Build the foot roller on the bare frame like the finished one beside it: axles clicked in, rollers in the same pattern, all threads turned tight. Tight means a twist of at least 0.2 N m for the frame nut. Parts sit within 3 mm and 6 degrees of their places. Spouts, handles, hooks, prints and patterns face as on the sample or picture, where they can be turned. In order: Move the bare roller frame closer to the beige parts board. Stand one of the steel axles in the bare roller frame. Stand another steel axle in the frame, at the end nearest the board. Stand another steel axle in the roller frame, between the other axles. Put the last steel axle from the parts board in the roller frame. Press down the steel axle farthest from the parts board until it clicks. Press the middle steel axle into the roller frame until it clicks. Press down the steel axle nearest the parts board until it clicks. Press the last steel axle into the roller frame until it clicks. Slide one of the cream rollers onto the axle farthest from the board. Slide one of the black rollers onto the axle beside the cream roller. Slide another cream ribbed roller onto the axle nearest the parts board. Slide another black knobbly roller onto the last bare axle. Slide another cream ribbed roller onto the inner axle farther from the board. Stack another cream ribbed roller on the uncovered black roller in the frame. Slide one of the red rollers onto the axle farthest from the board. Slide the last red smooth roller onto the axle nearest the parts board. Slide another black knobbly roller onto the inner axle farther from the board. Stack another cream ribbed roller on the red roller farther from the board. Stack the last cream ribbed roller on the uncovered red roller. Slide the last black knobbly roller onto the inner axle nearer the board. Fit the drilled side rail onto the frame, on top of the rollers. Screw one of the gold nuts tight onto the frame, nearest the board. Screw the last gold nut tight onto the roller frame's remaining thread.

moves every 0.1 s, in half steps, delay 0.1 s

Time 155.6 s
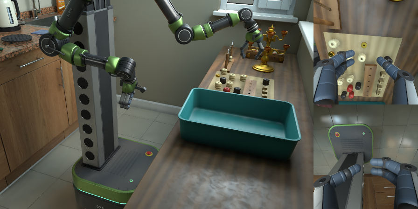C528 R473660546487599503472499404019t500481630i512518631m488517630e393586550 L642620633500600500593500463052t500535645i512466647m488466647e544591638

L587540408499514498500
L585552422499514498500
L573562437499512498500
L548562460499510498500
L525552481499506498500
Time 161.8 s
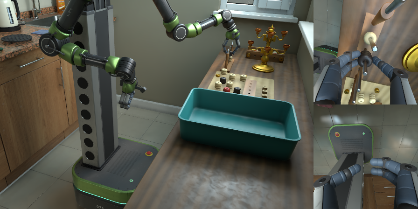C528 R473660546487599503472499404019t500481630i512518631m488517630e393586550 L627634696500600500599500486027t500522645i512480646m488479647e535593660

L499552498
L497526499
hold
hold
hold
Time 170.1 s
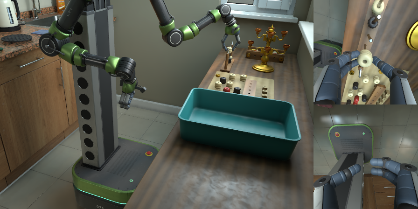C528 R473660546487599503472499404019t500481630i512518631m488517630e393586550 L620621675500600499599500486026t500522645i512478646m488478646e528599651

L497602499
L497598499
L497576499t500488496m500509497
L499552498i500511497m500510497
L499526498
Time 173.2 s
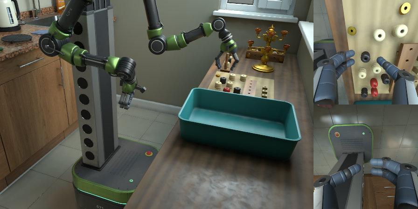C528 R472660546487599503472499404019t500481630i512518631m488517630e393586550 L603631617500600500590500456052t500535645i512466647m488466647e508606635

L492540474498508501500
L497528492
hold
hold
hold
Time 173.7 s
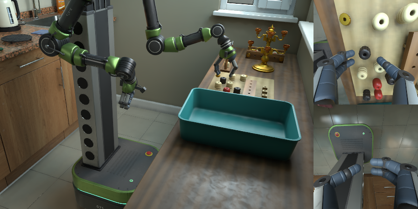C528 R473660546487599503472499404019t500481630i512518631m488517630e393586550 L602638611500600500587500451052t500535645i512466647m488466647e505607634

hold
L499520503500502500500t500495500i500505500m500505500
L501540504
L501548504i500505500m500505500
L499538503t500495500i500505500m500505500
L498522501501500497500t500495500i500506500m500505500
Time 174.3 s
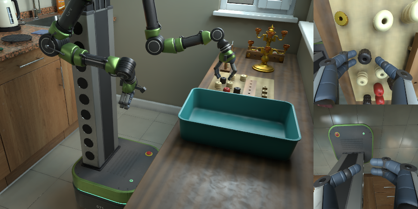C528 R472660546487599503472499404019t500481630i512518631m488517630e393586550 L602644612499600500587500451043t500530645i512471647m488471647e504607635

Li500506500m500505500
Lt500496500i500506500m500505500
L500498500t500496500i500506500m500505500
Lt500496500i500506500m500505500
L500496500t500501500i500502500m500501500
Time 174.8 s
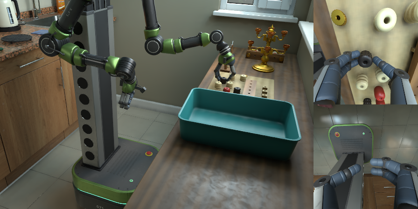C528 R472660546488599503472499404019t500481630i512518631m488517630e393586550 L602646612500600500587500451030t500525645i512479647m488477647e503607635

L500484500t500496499i500504499m500503499
L499464503500498500500t500490497i500507498m500507498
L501430509500494500500t500488496i500508497m500508497
L504402517500488500500
L509384535500486500500t500489497i500509497m500509497
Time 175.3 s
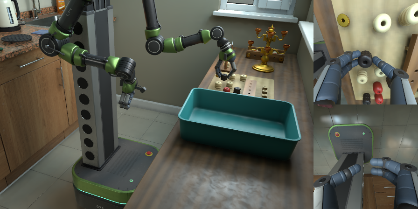C528 R472660546487599503472499404019t500481630i512518631m488517630e393586550 L602639613501600500588500452027t500523645i512480647m488478647e504607635

L514384553500484500500m500510497
L520394576500482500500t500488497i500510497m500511497
L525408594500482500500
L528428609501484502500t500488496
L531444619501486502500
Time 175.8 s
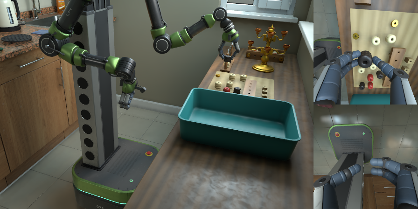C528 R473660546487599503472499404019t500481630i512518631m488517630e393586550 L607616627501600500593499464027t500523645i512480647m488478646e514605636

L533460625501486502500
L534472629500488500500
L535480631500488500500
L536486632500490500500
L536490632500490500500
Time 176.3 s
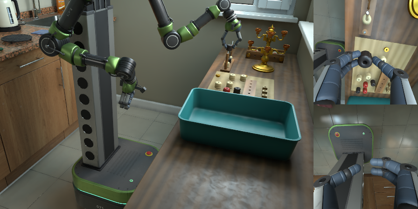C528 R473660546488599503472499404019t500481630i512518631m488517630e393586550 L615609653500600499596500472027t500522645i512480647m488478647e526601643

L533496632502490499500
L533504627502488499500
L530512617502486499500
L523520588502486499500
L513524556502486499500
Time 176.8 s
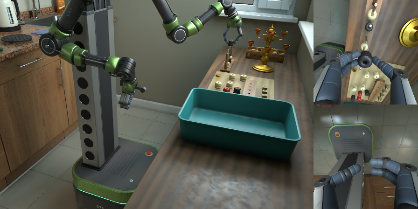C528 R473660546487599503472499404019t500481630i512518631m488517630e393586550 L623610681500600499598500481026t500522645i512480647m488478647e534595655

L505518526
hold
hold
hold
hold
hold
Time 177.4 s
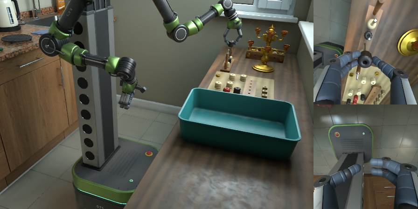C528 R473660546487599503472499404019t500481630i512518631m488517630e393586550 L624613686500600500599500486026t500522645i512480647m488478647e535594657

hold
L496496498
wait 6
L497504499
L496510501
L496520501
L496526501
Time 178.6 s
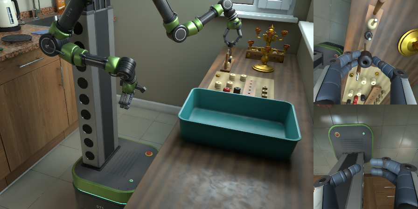C528 R473660546487599503472499404019t500481630i512518631m488517630e393586550 L624614686500600500599500486026t500522645i512480647m488478647e535594657

L497538499
L497552499
L497574499
L497592499
L496604498i500511496
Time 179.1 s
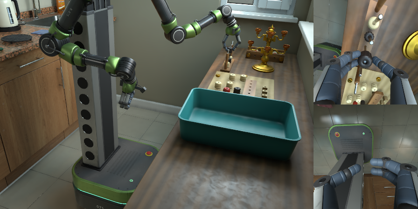C528 R473660546487599503472499404019t500481630i512518631m488517630e393586550 L624625686500600500599500486026t500522645i512480647m488478647e532596656

L498600497
L499578498
L499554498
L497526499
L497510499
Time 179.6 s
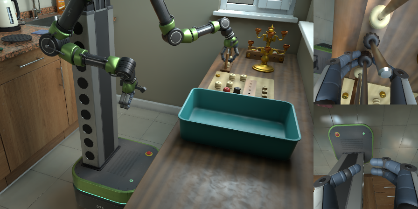C528 R473660546487599503472499404019t500481630i512518631m488517630e393586550 L624643686500600500599500486026t500523645i512481647m488478647e528598654

hold
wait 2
L499496498t500494498i500505498m500506498
L499494498t500501500i500501500m500501500
L499492498t500501500i500499500m500498500
L499488498t500502500i500497500m500497500
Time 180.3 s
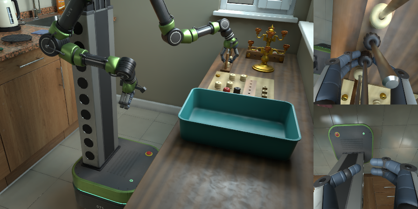C528 R473660546487599503472499404019t500481630i512518631m488517630e393586550 L624644686500600500599500486029t500524645i512480647m488478647e528598654

L497480499t500503500i500496500m500496500
L498466497500502500500t500508500i500489500m500492500
L497436488500512500500t500509500i500488500m500491500
L493408471500522500500
L485396442500530500500m500496500
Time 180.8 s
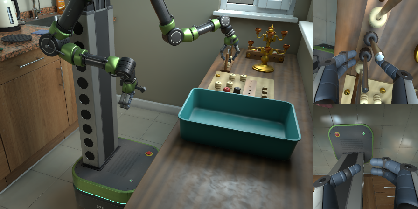C528 R473660546487599503472499404019t500481630i512518631m488517630e393586550 L624637685500600500598500482047t500533645i512469647m488469647e528598654

L478406414500534500500
L471430389500532500500
L469454374498530501500
L467476365498526501500
L466492364498522501500
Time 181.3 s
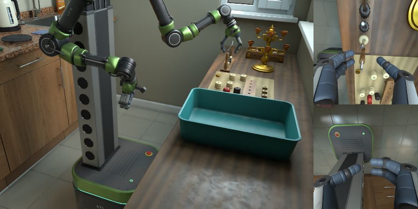C528 R473660546487599503472499404019t500481630i512518631m488517630e393586550 L619621665501600500592500460052t500535645i512466647m488467647e527599649

L468502363498520501500
L468508363498518501500
L468512363498518501500
L468514363500518500500
L474514364500520500500
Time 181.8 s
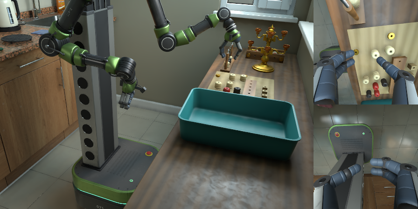C528 R473660546487599503472499404019t500481630i512518631m488517630e393586550 L612622636500600500585500447052t500535645i512466647m488467647e520603640

L475518363499522498500
L482522365497526499500
L487530369498530501500
L496546380498530501500
L503560397500528500500
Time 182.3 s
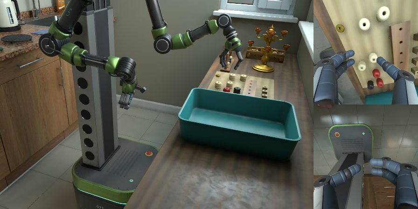C528 R472660546487599503472499404019t500481630i512518631m488517630e393586550 L607626607500600500574500433052t500535645i512466647m488467647e516604633

L502564431499520498500
L501554466497514499500
L499534488
hold
L498504501
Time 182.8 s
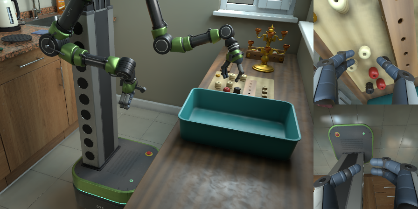C528 R473660546487599503472499404019t500481630i512518631m488517630e393586550 L608638595500600500565500424052t500535645i512466647m488467647e516604630

hold
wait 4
L499498503
hold
hold
hold
